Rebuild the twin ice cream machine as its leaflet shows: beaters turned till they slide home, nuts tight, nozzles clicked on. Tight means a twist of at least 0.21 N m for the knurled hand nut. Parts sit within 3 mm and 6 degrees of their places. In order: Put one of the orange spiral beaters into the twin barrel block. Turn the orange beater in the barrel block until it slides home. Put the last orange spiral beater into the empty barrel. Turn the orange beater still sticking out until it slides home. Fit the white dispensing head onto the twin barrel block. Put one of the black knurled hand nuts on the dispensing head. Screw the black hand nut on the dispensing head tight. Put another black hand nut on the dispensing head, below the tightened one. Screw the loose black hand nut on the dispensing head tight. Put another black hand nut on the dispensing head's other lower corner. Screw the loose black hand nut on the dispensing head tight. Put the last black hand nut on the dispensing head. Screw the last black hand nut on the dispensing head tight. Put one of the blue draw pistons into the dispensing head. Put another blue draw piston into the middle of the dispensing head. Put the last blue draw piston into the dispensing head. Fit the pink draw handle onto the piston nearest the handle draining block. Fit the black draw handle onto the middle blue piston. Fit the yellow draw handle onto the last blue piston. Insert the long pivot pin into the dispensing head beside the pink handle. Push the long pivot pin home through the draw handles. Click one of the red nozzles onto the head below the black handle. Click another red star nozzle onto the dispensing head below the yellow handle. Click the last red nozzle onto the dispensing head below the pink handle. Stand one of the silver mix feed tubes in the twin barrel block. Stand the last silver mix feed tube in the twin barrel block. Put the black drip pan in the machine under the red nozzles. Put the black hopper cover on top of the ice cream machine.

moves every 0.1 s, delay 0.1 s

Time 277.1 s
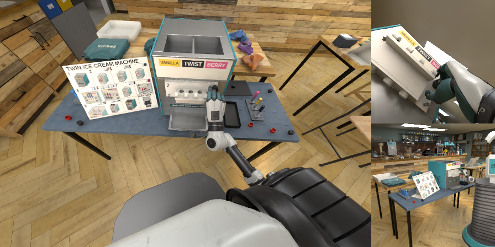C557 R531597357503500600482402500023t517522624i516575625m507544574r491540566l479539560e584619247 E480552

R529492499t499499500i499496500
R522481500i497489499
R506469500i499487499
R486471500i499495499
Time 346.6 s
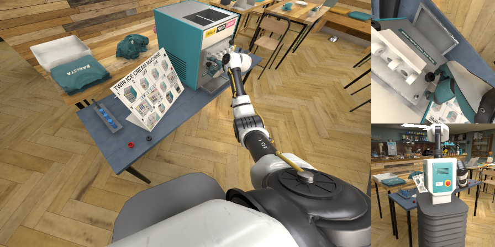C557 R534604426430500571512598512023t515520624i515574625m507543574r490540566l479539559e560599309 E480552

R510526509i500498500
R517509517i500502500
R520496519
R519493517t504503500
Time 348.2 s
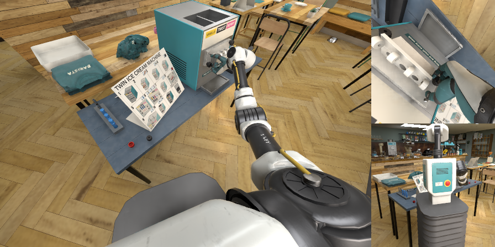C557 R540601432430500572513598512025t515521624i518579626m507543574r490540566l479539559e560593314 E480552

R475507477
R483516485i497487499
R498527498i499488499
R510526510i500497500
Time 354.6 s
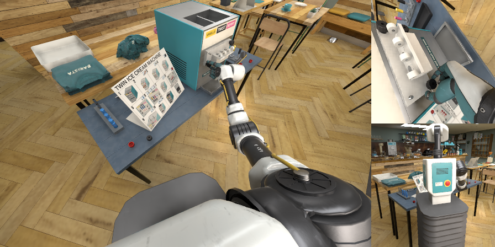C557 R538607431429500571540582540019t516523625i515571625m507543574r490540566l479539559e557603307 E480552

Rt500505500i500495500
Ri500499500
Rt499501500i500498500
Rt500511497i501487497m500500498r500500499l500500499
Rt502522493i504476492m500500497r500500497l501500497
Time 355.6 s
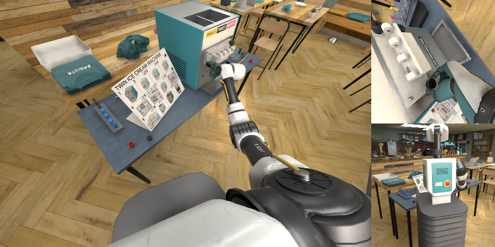C557 R539607431430500571534588533011t515529624i516566625m507543569r490540561l479539555e558601308 E480552

R500498496487500513500
R499498495487500512500t507530488m500500497r500501497l500501498
R499498495490500510500
R499498495493499507500t510530488m500500497r500501498l500501498
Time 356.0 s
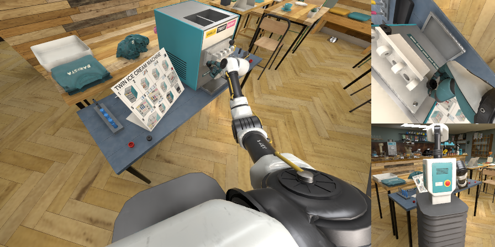C557 R539607431431500572519596518010t511529624i515566625m507543566r490541558l479540553e559597311 E480552

R499498495495499505500
R499498495495499505500
R499497498501500499500t512530488m500501499r500501499l500501499
hold
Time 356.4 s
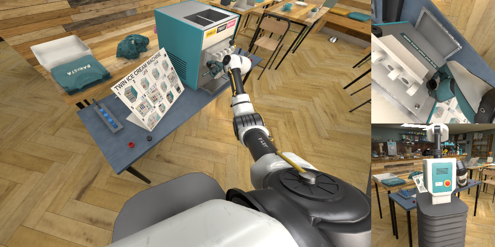C557 R539607431430500572513598513010t510529624i515566625m507543564r490541557l478541551e559596312 E480552

R499497497
Rt513530488i506470488m500501500r499501499
hold
Rt509522493i503479493r500501500
Rt503507499i501494499r501500500
R499497498t500499500i500501500m500499500
Rt500497500i500503500r500499500
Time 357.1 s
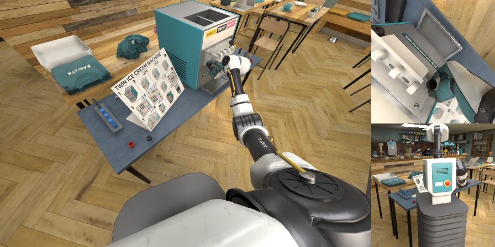C557 R539607431430500572517597515013t510528624i515567626m507545563r490543556l478542550e559596312 E480552

R499497497t501494500i500505500m500499501r500499501l500500501
Rt503489500i500508500m500499505r500497503l500499503
R501498497t504493500i500508499m500500506r500499506l501497504
R505498494i500502500m500500506l500499504
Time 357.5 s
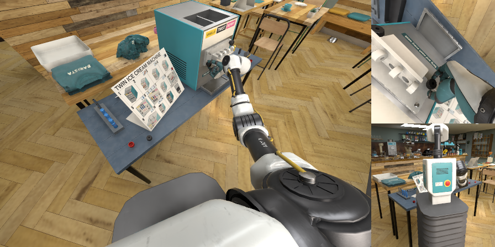C557 R539606431430500572516598515024t512520624i515574626m507543566r491540558l478541552e559596312 E480552

R509498489t502500500m499500506r500500503l500499502
R515498482r500500502l500500502
R519498477500499499500m500500503r500500502
R520501471500496495500l501500502
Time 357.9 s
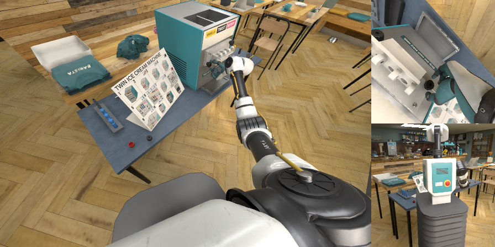C557 R543607426430501572516598515025t514519624i515575626m506543573r491540563l478539556e567599306 E480552

R517503468501492490500r500500502
R511507467501487483500r500500502l500500502
R504508469501483478500l500500502
R500509470500482475500t501501500
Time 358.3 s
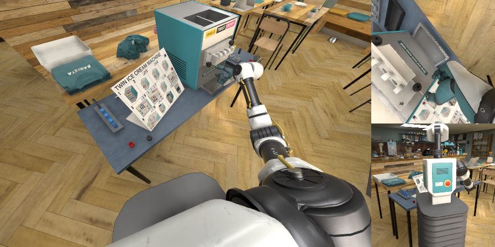C557 R549610414423512563530594518025t514519624i515575626m507543574r491540565l478539558e578601299 E480552

R499509471500481475500
R499509471500482476500
R498510470500482476500
R497510470501482475500
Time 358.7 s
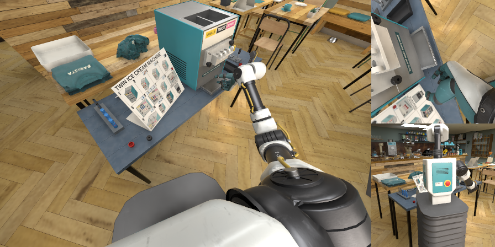C557 R549615402419540543554579529025t515519624i515575626m507543574r491540565l479539559e581602295 E480552

R497510471501481475500
R497510471500481475500
R497509470500482476500
R496510469500482476500
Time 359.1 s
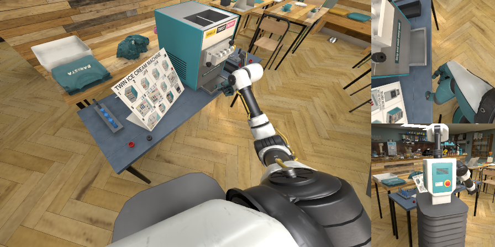C557 R548621390429566523568557546025t515519624i515575626m507543574r491540565l479539559e579607291 E480552

R496510470500482476500
R495511470500482476500
R495511470500482475500
R495512470500482475500
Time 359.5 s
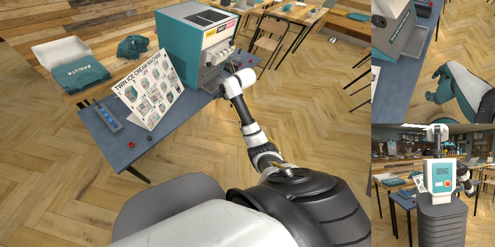C557 R548626377451587508570533563025t515519624i515575626m507543574r491540565l479539559e572614286 E480552

R494512469501482475500
R494512469501482476500
R495512470500483476500
R496510475500486480500
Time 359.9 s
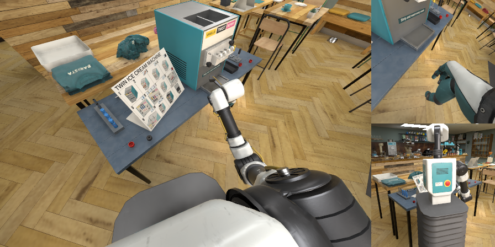C557 R548632365482598501559510580025t515519624i515575626m507543574r491540565l479539559e559624276 E480552

R497507482500489486500
R498503490500494492500
hold
hold
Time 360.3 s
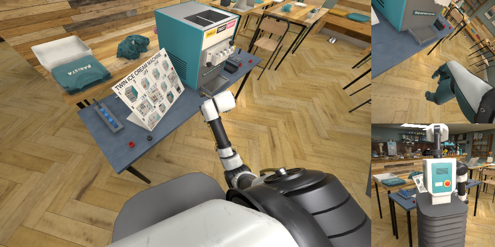C557 R548635359499600500550501587025t515519624i515575626m507543574r491540565l479539559e553627271 E480552

R500498499
hold
B499503504
R499498499 B497512514
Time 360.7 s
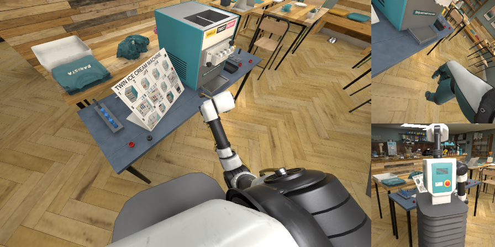C557 R548635359499600500550501587025t515519624i515575626m507543574r491540565l479539559e553627270 E480552

B494524527
B490535539
B487544549
B484550557
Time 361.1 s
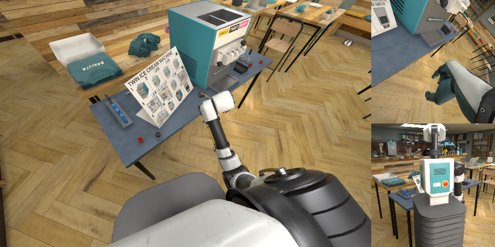C557 R546635358499600500550501587025t515519624i515575626m507543574r491540565l479539559e548627269 E480552

B483553562
B482555564
B483553561
B485549557
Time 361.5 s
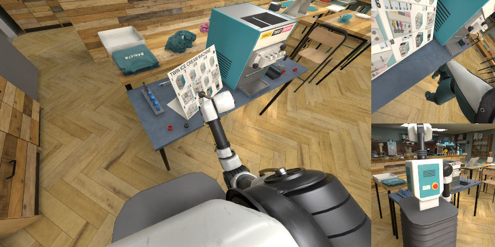C557 R548635359499600500550501587025t515519624i515575626m507543574r491540565l479539559e550627270 E480552

B488541548
B490533538
B494522524
B497510511
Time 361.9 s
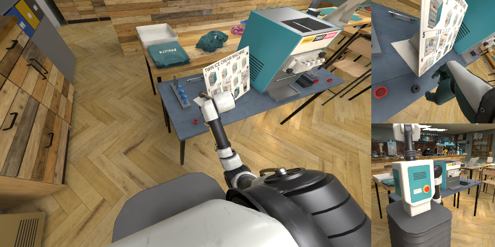C557 R549635360500600500550501587025t515519624i515575626m507543574r491540565l479539559e554627271 E480552

hold
hold
hold
hold
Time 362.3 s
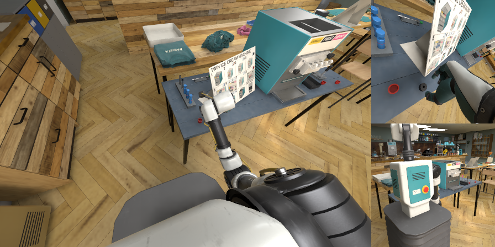C557 R548635359499600500550501587025t515519624i515575626m507543574r491540565l479539559e553627271 E480552

hold
hold
hold
hold
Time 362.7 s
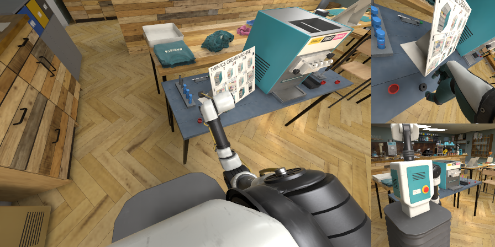C557 R548635359499600500550501587025t515519624i515575626m507543574r491540565l479539559e553627271 E480552

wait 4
R499498499
hold
hold
hold
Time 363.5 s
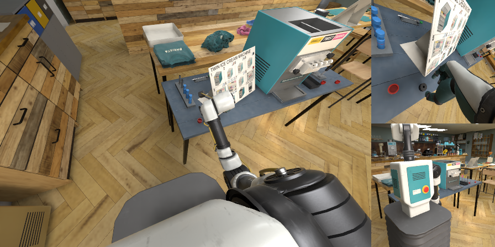C557 R548635359499600500550501587025t515519624i515575626m507543574r491540565l479539559e553627271 E480552

hold
R500504499
R502512500
R503520501500500499500
R504524502
R503524501
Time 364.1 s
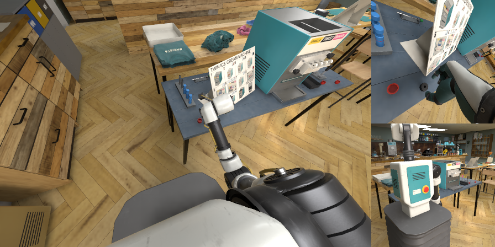C557 R549641360500600500550501587025t515519624i515575626m507543574r491540565l479539559e554627268 E480552

R502521500
R500517499
R499515499
R499511499
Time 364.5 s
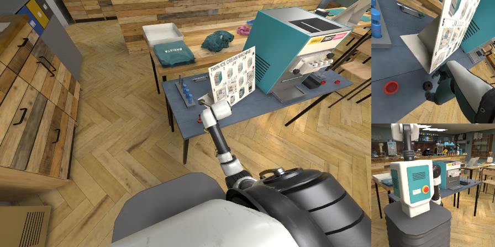C557 R549650360500600499550501587025t515519624i515575626m507543574r491540565l479539559e555628265 E480552

R500508499
hold
hold
hold
